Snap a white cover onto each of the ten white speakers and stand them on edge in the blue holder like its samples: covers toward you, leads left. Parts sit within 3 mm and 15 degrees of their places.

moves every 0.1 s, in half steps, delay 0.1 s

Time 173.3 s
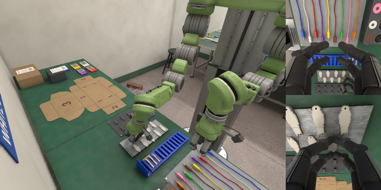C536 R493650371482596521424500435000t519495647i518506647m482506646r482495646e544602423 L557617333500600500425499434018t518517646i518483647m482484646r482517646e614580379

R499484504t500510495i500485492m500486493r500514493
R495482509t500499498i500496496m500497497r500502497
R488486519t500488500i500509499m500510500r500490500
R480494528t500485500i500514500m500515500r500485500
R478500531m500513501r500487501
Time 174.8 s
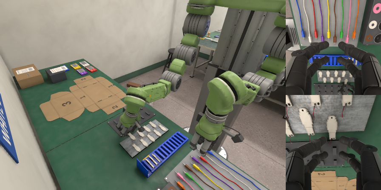C536 R485649381482596521424500435024t519480646i518520646m482520646r482480646e541604428 L557617333500600500425499434018t518517646i518483647m482484646r482517646e614580379

R502510502
R502508502
Rt500502500i500498500m500498500r500502500
R502500502t500505500i500495500m500496500r500504500
Rr500504500
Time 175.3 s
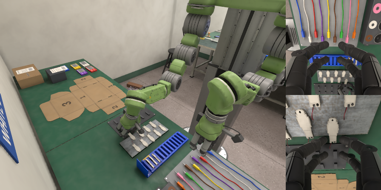C536 R485652381482596521424500435022t519481646i518519646m482519646r482481646e542605429 L557617333500600500425499434018t518517646i518483647m482484646r482517646e614580379

Rt500505500i500495500m500496500r500504500
Rt500504500i500495500m500496500r500504500
Rm500496500r500504500
Rt500503499i500495498m500496499r500504499
Rt500507497i500489495m500491496r500509496
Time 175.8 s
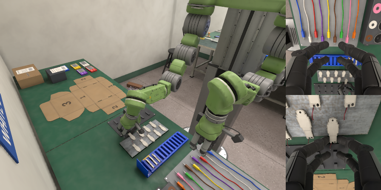C536 R485652381482596521424500435013t519486647i518515647m482513646r482487646e542605429 L557617333500600500425499434018t518517646i518483647m482484646r482517646e614580379

Rt500511495i500484493m500487494r500513494
Ri500485493
Rt500512495i500483493m500492496r500509496
Rm500493497r500508497
hold
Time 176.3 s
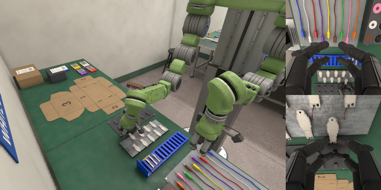C536 R485652381482596521424500435010t519487646i518513646m482506643r482494643e542605429 L557617333500600500425499434018t518517646i518483647m482484646r482517646e614580379

R502492502i500484494
R504482501500498500500
R511468495502480498500
R521458491505458495500
R532458484507432491500
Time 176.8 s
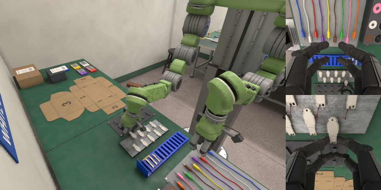C536 R486647380481596520431502428009t519487646i518513646m482506643r482494643e542605429 L557617333500600500425500434018t518517646i518483647m482484646r482517646e614580379

R541466477509414489500
R546474476509406489500
R544478475509406491500
R544482475506404499500
R546486476503404508500
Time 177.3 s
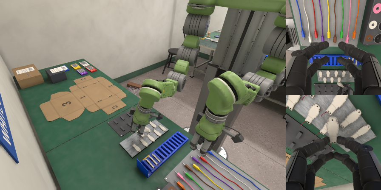C536 R497640374476597510503511401009t519487646i518513646m482506643r482494643e548605429 L557617333500600500425500434018t518517646i518483647m482484646r482517646e614580379

R547488478500404512500
R545488478500406514500
R545488478499408522500
R545492478500412534500
R545494478497414542500
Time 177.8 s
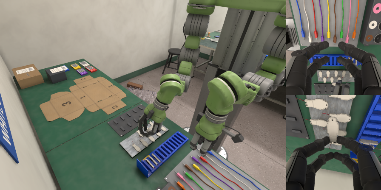C536 R508637367463591484576520438009t519487646i518513646m482506643r482494643e559613438 L557617333500600500425500434018t518517646i518483647m482484646r482517646e614580379

R545494478496418548500
R545494480495422552500
R545496480494426558500
R545498478495436568500
R543500477492446578500 L497498506
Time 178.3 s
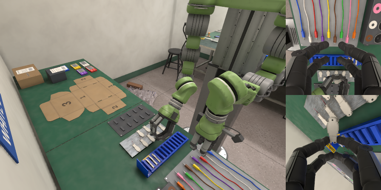C536 R520635359448568448581559497009t519487646i518513646m482506643r482494643e570622458 L557617333500600500425500434018t518517646i518483647m482484646r482517646e614580379

R543500477491450584500 L481490524
R541502479489454581500e512506550 L458482547500500498500e473494507
R535502482491462567500 L435476564499500494500
R526504489494470550500 L420472574499502490500
R513502494494482528500 L409470577500502486500
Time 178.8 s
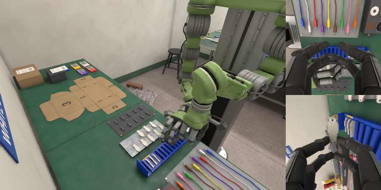C536 R530634353443526422524596514009t519487646i518513646m482506643r482494643e576626477 L546613344503600499425502434018t518517646i518483647m482484646r482517646e609578380

L406474574500502484500
L402488568499502480500
L403508562499502478500
L417544552499500480500
L437574536498500484500
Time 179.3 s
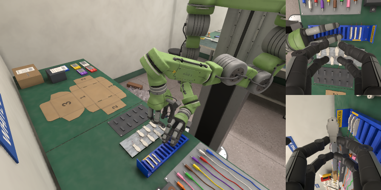C536 R531634352445520419515598514009t519487646i518513646m482506643r482494643e576626479 L521611361522598499426516435018t518517646i518483647m482484646r482517646e584563382

L465580520499500492500e453540504
Re500502498 L489564507e484542500
L502538500500500502500
L504514499
hold
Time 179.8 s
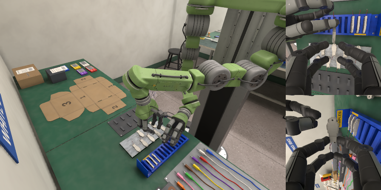C536 R531634352445520419516598513009t519487646i518513646m482506643r482494643e576626480 L515627365529596498427521435018t518517646i518483647m482484646r482517646e572570384

hold
L506514499
L510528497502502502500e510518497
L512530498
L510520499
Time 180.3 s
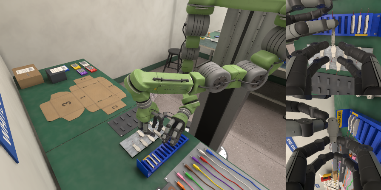C536 R531634352445520419516598513009t519487646i518513646m482506643r482494643e576626480 L516631365528596498426521436018t518517646i518483647m482484646r482517646e573573384

L508512501
L504506501t500498500i500503500m500502500r500498500
L502502500t500496500i500505500m500504500r500496500
Lt500496500i500505500r500496500
Lt500496500i500505500m500504500r500496500
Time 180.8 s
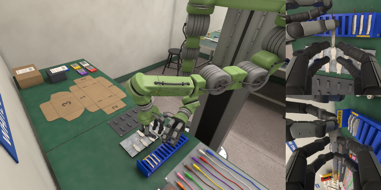C536 R531634352445520419516598513009t519487646i518513646m482506643r482494643e576625480 L516634364528596499426520436012t518514646i518486647m482486646r482514646e574575384

Lt500496500i500505500m500504500r500496500
Lt500496500i500505500m500504500r500496500
Lt500496500i500505500m500505500r500495500
Lt500501500i500501499m500505500r500495500
Lt500501500i500500499m500505500r500495500
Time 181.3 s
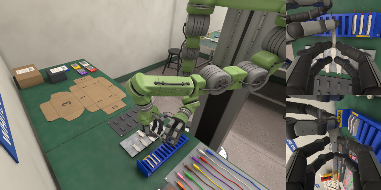C536 R531634352445520419516598513009t519487646i518513646m482506643r482494643e576625480 L516634364528596498426520436004t518510647i518491647m482492647r482508647e574575384

Lt500497499i500505498m500502499r500498499
Rt500508497i500488495m500494498r500506498 Lt500492497i500511496m500507496r500493496
Rt500503499i500496498m500498499r500502499 Lt500489495i500517493m500512493r500488493
Rt500499500i500501500m500501500r500499500 Lt500488494i500519491m500515492r500485492
Rt500499500i500501500m500501500r500499500 Lt500488495i500518492m500514493r500486493
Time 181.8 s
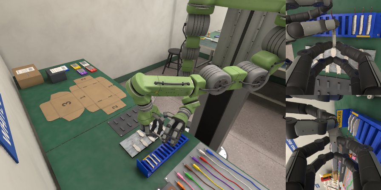C536 R531634352445520419516598513011t519487646i518514646m482507643r482494644e576625480 L516634364528596498426520436001t518509646i518492646m482494645r482506645e574575384

Rt500498500i500501500m500502500r500498500
Rt500498500i500502500m500502500r500498500
Rt500496500i500504500m500504500r500496500
Rt500498500i500503500m500503500r500497500
Rt500498500m500505501r500494501
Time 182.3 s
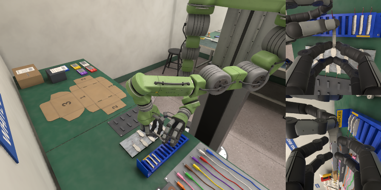C536 R531634352445520419516598513018t519482647i518517647m482510644r482490644e576625480 L516634364528596498426520436001t518509646i518493647m482495645r482506645e574575384

Ri500501500m500506502r500493502
Rm500506502r500493502
Rm500505502r500495502
R504500502
R511498511m500502501
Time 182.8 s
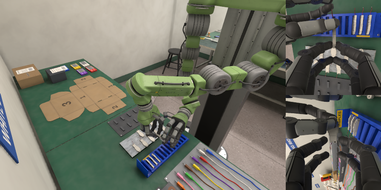C536 R531634352445520419516598513021t519481647i518519647m482517646r482482646e576625480 L516634364528596498426520436001t518509646i518493647m482495645r482506645e574575384

R521498527
R536496551r500499500
R543496574 L504498499
R516494597 L509500489499500506500
R478492610500504498500 L515504478498500514500
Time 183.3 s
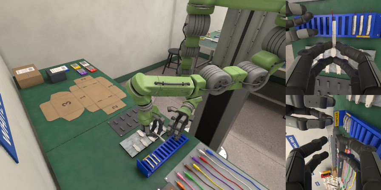C536 R538633365445520419516598514021t519481647i518519647m482518646r482481646e576624490 L517634364527596498426520436001t518509646i518493647m482495645r482506645e574575384

R448488602502524488500 L514514472497498524500
R433486580501546478500 L508522471496498534500
R432486556502564468500 L502528472495498538500
R437488538503574460500 L499532478495498536500
R444490529501576450500 L498532488497498526500
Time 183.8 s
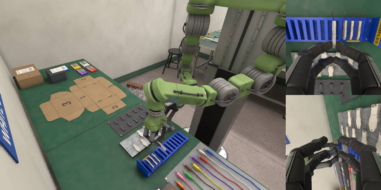C536 R522631387426534442537593506021t519481647i518519647m482519646r482481646e579620502 L517639357502600495425498434001t518509646i518493647m482495645r482506645e587590383

R449492524500570441500 L499526496498498516500
R449492520497564433500e476506358 L500512500
R450490516495562429500e459496353
R452492514495562429500
R452494510495558431500
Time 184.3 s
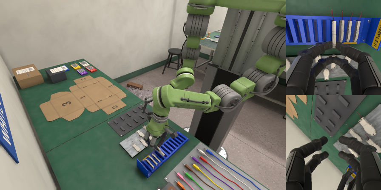C536 R508631394435575485575559470021t519481647i518519647m482519646r482481646e574623470 L517643356492599493426489434001t518509646i518493647m482495645r482506645e593599384

R459494507498542437500
R467494506501522446500
R471498506501514450500 L502498502
R473504507502510452500
R477508507502508454500
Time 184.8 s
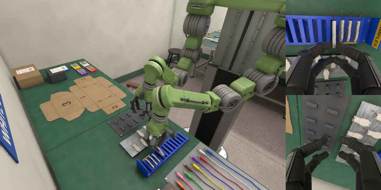C536 R499631397480598499584516448021t519481647i518519647m482519646r482481646e556610449 L517643356492599493426489434001t518509646i518493647m482495645r482506645e593598384

R485510506500506466500
R494506503500504484500
R500500502501500496500
R504498501
hold
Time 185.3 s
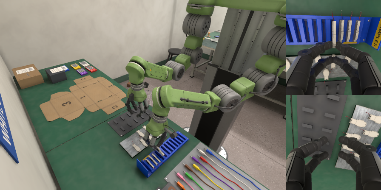C536 R496633398500600500584500445021t519481647i518519647m482519646r482481646e548598447 L516644356492599493426490434001t518509646i518493647m482495645r482506645e593598384

hold
L502512500498502500500
L504524501
L506528501500502500500
L504522501500502502500
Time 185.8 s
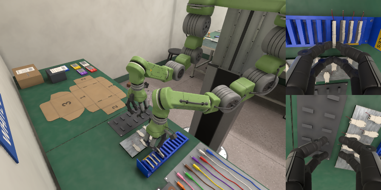C536 R497633397500600500584500445021t519481647i518519647m482519646r482481646e548598447 L517647356492599493425489435001t518509646i518493647m482495645r482506645e594600384

L504516501498502502500
L504510501
L504504499
L506502497
hold
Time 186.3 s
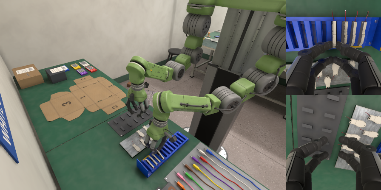C536 R497633397500600500584500445021t519481647i518519647m482519646r482481646e548598447 L517650356491599492425488435001t518509647i518493647m482495645r482506645e595601385

Lt500492496i500514493m500510495r500490495
Lt500497499i500505498m500504499r500496499
L506502501t500501500i500499500m500499500r500501500
Lt500501500i500498500m500499500r500501500
L504500501t500501499i500497500m500498499r500502499
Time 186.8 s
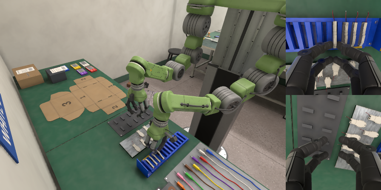C536 R497633397500600500584500445021t519481647i518519647m482519646r482481646e548598447 L518650356491599492425488435003t518512647i518493646m482493646r482507646e595602385

L504492501t500501499i500496500m500498499r500502499
R502498498500504500500i500499500 L506476499i500496501m500498500r500502500
R507500491501526504500t500501500m500499500r500501500 L522442489502500498500t500505500i500492501m500493501r500507501
R511502479505552507500e506494487 L541414477t500504500i500493500m500493501r500507501e501486492
R516504468507576511500 L561410466504500497500i500495500m500493501r500507501
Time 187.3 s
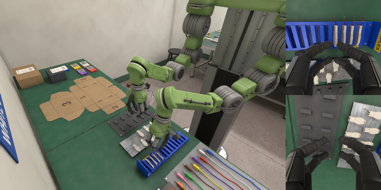C536 R497634396499600501576502435020t519482647i518518647m482518646r482481646e549599447 L521642354492599493424489435012t518515646i518487647m482489646r482511646e596600384

R517506462506590513500 L576422455505500495500
R517508460504596515500 L587434449505498493500
R515510460504598519500 L592442445505498493500
R517510460501598520500 L596448444505498493500
R517512460499596522500 L596454446505498493500
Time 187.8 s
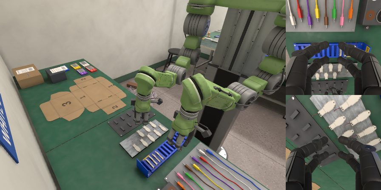C536 R501636386490599511502512401019t519482647i518518647m482518646r482482646e550600439 L542624342495600497425494434017t518517646i518483647m482483646r482517646e605593380

R517514460497596524500 L580464456505500493500e541434495
R515516462497592526500 L559476467503500494500e527450495
R512520471495574522500e503506476 L530488484e511478495
R511522481496552516500 L511496495e501496496
R505512491497528508500e501504490 L502496502500500498500e496496498
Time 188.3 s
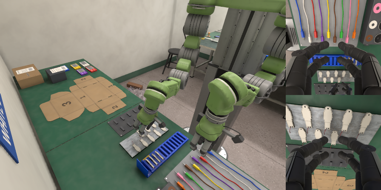C536 R504641377482596520431503428019t519482647i518518647m482518646r482482646e551602430 L557617333499600500425499434017t518517646i518483647m482483646r482517646e614582379

R502504498498510504500
hold
hold
hold
hold
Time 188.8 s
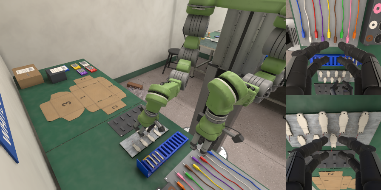C536 R505642376481596521425500434019t519482647i518518647m482518646r482482646e551603428 L557617333500600500425500434017t518517646i518483647m482483646r482517646e614581379

R499498504 L500498502
hold
hold
hold
R502512502t500505500i500495500m500495500r500504500e500494502
R502526500
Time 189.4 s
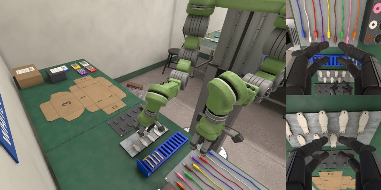C536 R505642376481596521425500433019t519482647i518518647m482518646r482482646e551603429 L557617334500600500425500434017t518517646i518483647m482483646r482517646e614581379

R502530500t500505500i500495500r500505500
R502526500t500505500i500495500m500495500r500505500
R502516502t500505500i500495500m500495500r500505500
R502510502t500505500i500495500m500495500r500505500
R500506502t500505500i500495500m500495500r500505500
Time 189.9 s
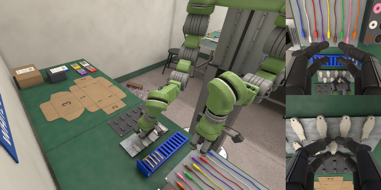C536 R505649376482596521425500433003t519491647i518510647m482510647r482489647e552604429 L557617333500600500425500434017t518517646i518483647m482483646r482517646e614581379

R499500504500500500500t500504500i500495500m500495500r500505500
R494498511t500503500i500496500m500496500r500505500
R488500519t500504498i500494497m500495498r500505498
R486500518t500505498i500492497m500494497r500506497
R486498518t500505498
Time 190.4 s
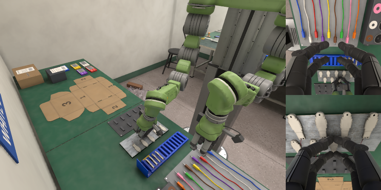C536 R503650378482596521425500433000t519494647i518507647m482506647r482493647e552605430 L557617333500600500425500434017t518517646i518483647m482483646r482517646e614581379

R494492511
R499486506i500493497r500505498
R497484506t500500499i500498498m500499499r500501499
R491486511t500491500i500507499m500508500r500492500
R483490522t500485499i500514499m500514500r500487500
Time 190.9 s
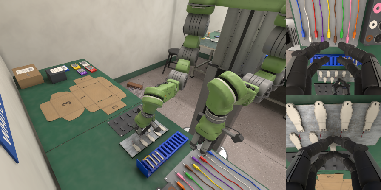C536 R501647380482596521425500433000t519494647i518507647m482506646r482493646e551605432 L557617334500600500425500434017t518517646i518483647m482483646r482517646e614581379

R478496529t500487500i500513500r500487500
R476500533
R476504531m500504500r500496500
R481504526
R486502518
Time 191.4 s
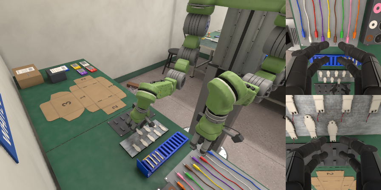C536 R495647387482596521425500434024t519480647i518520647m482520646r482480646e549606435 L557617334500600500425500434017t518517646i518483647m482483646r482517646e614581379

R493500511
hold
hold
hold
R502510500
R502520500500498500500
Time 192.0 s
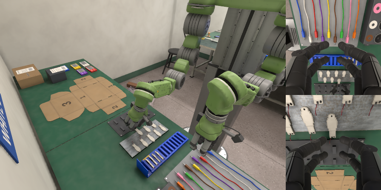C536 R493648389482596521425500433025t519480647i518520647m482520646r482480646e549606436 L557617334500600500425500434017t518517646i518483647m482483646r482517646e614581379

R502518502
R502512502498498500500
R502508502
R502504502t500503500i500497500m500498500r500502500
R502500502t500505500i500495500m500495500r500504500
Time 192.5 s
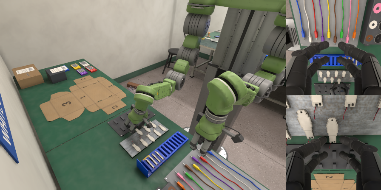C536 R493652389482596520426500432025t519480647i518520647m482520646r482480646e549608437 L557617334500600500425500434017t518517646i518483647m482483646r482517646e614581379

Rt500505500i500495500
Rt500505500i500495500m500495500r500504500
Rt500504500i500495500m500495500r500504500
Rr500504500
Rt500502499i500497499m500498499r500502499
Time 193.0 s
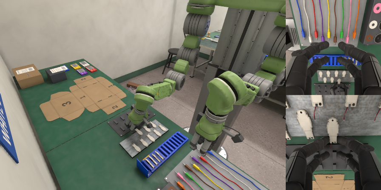C536 R493652389482596520426500432013t519486647i518515647m482514647r482485646e549608437 L557617334500600500425500434017t518517646i518483647m482483646r482517646e614581379

Rt500506497i500492496m500494497r500506497
Rt500510496i500486494m500489495r500510496
Rt500511495i500485493m500489495r500511495
Rt500509497i500488496m500494498r500506498
Rt500505499i500493498m500501501r500499501
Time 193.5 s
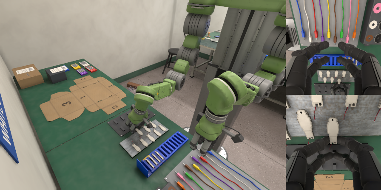C536 R493652389482596520426500432009t519488646i518513646m482506643r482493643e549608437 L557617334500600500425500434017t518517646i518483647m482483646r482517646e614581379

hold
Rt500505498
Rt500505498i500493498m500501500r500499500
R502492502t500504498i500494498m500502500r500498500
R502482500500496500500i500495498m500502501r500498501
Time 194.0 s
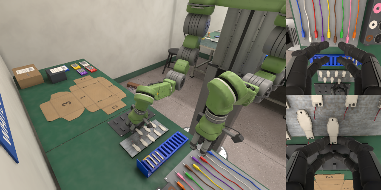C536 R493652389482596520426500432010t519487647i518514647m482507644r482491644e549608437 L557617334500600500425500434017t518517646i518483647m482483646r482517646e614581379

R509468493502480498500t500503499m500502501
R518458486505458495500t500504498i500493497m500500501r500501500
R527460477509434491500m500499499
R534466470509416489500t500505498i500492498m500498499r500502499
R536474468509408491500t500507497i500491497m500496498r500503498
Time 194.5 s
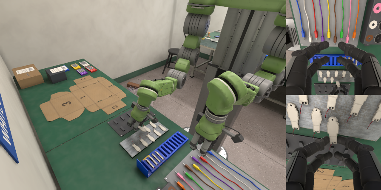C536 R496644386479596518449505414010t519487646i518514646m482508645r482490645e551605436 L557617334500600500425500434017t518517646i518483647m482483646r482517646e614581379

R536478468509406493500t500508497i500489496m500495498r500505498
R536482468508404501500t500510496i500487494m500494497r500506497
R538484469503404508500t500510496i500485494m500493497r500507497
R538488471498406512500t500511495i500484493m500492496r500508496
R538488471498406514500r500508497
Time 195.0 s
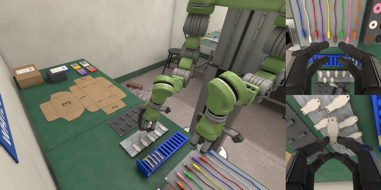C536 R506639376471596503532513406009t519488646i518513646m482505643r482493643e557605439 L557617333500600500425500434017t518517646i518483647m482483646r482517646e614581379

R538490471501410524500m500493497
R538492471500414534500
R538494471497416542500
R538494471494418546500
R538496473493422552500e535526575
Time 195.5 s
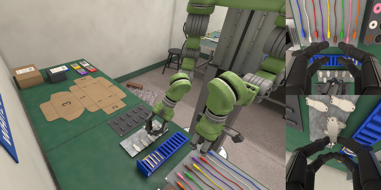C536 R515636367457586473586530458009t519488646i518513646m482505643r482493643e567613451 L557617333500600500425500434017t518517646i518483647m482483646r482517646e614581379

R536496472494426558500e532520579
R536498470495436568500
R536500470492448578500 L497498506
R536500470489452581500 L479492523
R534500472489454581500 L458484547500500498500
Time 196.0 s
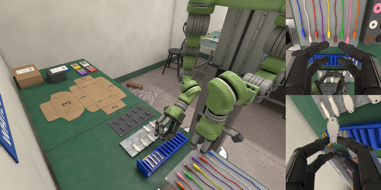C536 R525635358443555439566575507009t519488646i518513646m482505643r482493643e575619470 L557617334500600500425500434017t518517646i518483647m482483646r482517646e614581379

R529502478491462567500 L435474566499500494500
R522504485494472548500 L420470574499500490500
R511502491495484526500 L409470577500502488500
Rt500509497i500487495m500495498r500505498 L406474574500502484500
Rt500508497i500488496m500497499r500503499 L402488568499502480500
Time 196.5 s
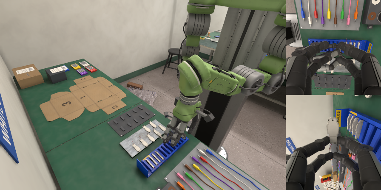C536 R532634352445521419517598514009t519488646i518513646m482505643r482493643e576622479 L539611350507600499425505434017t518517646i518483647m482483646r482517646e601572381

Rt500504499i500493498m500501501r500498501 L403508562499502478500
R500500500500498500500i500494498m500502501 L417544552499502480500
Rr500498500e500498500 L437574536498500484500e416522507
Ri500494498e500496500 L465580518499500492500e453536504
Rt500504498i500495498m500501500r500498500 L489564505
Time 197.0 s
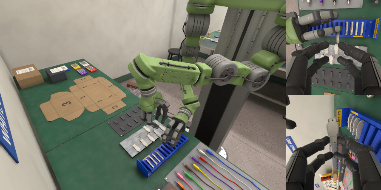C536 R531634352446520419516598514010t519487647i518513646m482507644r482491644e576622479 L516618364528596498427520435017t518517646i518483647m482483646r482517646e574565383

L502538500500500502500
R504496501
Rt500505498i500493497r500501500
Rm500499499
Ri500492497
